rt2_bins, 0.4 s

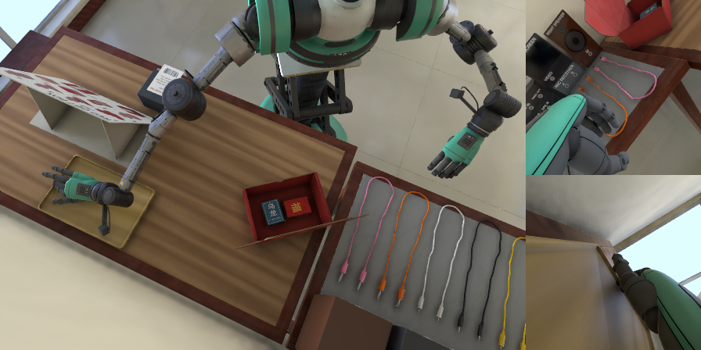R 320 -851 -14, -45 -34 -83, -19 -87 46, 0, tips 57 103 74, 18 109 122, 3 106 126, -17 144 97, -40 123 85. L 481 241 109, 12 -2 -99, -58 81 -9, 35, tips 15 -22 124, 21 -72 125, 4 -72 125, -12 -72 121, -27 -74 109. Base. Camera 720 -365 975, -32 9 -94, 19 98 3

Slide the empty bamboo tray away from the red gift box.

0 146 156 144 130 123 136 255 128 128 128 130 129 128 131 128 127 128 128 128 128 128 128 128 128 128 128 128 128 163 128 128 128 128 128 128 128 128 128 128 128 128 128 128 128 128 128 128
